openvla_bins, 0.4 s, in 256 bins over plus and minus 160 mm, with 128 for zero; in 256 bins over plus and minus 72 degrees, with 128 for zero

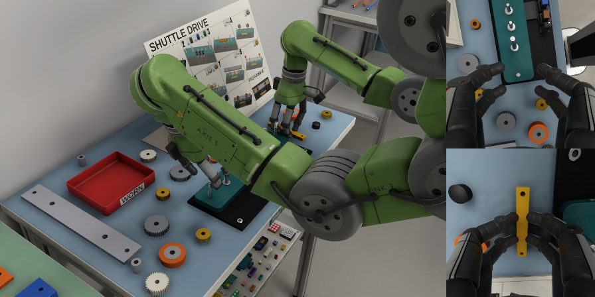R 172 -56 1152, -2 80 60, -62 46 -63, 9, tips 18 -10 145, 18 15 145, -18 14 145, -18 -11 145. L -28 44 858, 27 57 78, 71 43 -56, 43, tips 18 30 146, 18 -30 147, -18 -29 147, -18 30 147. Base. Camera 1530, 2 -80 -59

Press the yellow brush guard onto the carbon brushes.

128 128 128 128 128 128 0 128 128 128 128 128 128 128 128 128 128 128 129 67 164 112 108 119 149 109 128 130 128 128 126 128 128 125 128 128 131 128 128 128 128
